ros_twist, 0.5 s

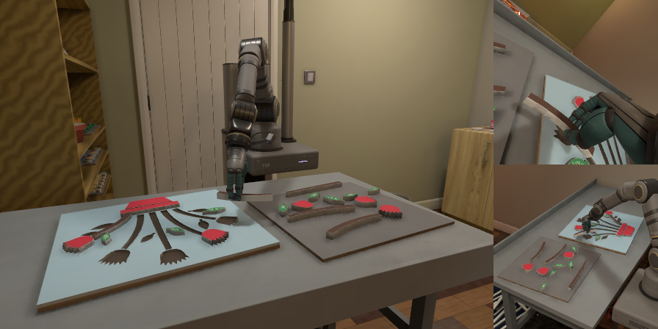R 528 -263 75, 0 0 -100, 83 -55 0, 11, tips 13 27 104, 18 50 106, 3 51 105. Base. Camera 1215 -472 329, -92 31 -24, 33 95 -2

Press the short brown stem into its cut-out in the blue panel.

twist: {linear: {x: -0.097, y: -0.175, z: -0.041}, angular: {x: 0.00, y: -0.01, z: -0.54}}
gripper: {position: 0.008}
thumb: {thumb_x: 0.000, thumb_y: 0.000, thumb_z: 0.000}
index: {index_x: 0.000, index_y: 0.000, index_z: 0.000}
middle: {middle_x: 0.000, middle_y: 0.000, middle_z: 0.000}
cmd_vel: {linear: {x: 0.000, y: 0.000}, angular: {z: 0.000}}
